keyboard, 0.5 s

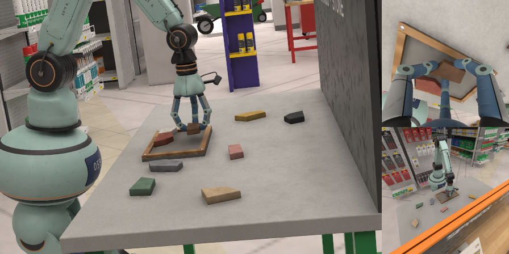R -47 431 1766, 0 100 0, -15 0 -99, 38, tips 0 -26 145, 25 14 146, -23 13 146. Base. Camera 485, -3 24 97, 99 13 0

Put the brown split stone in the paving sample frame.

> a1 f3 s3 x15
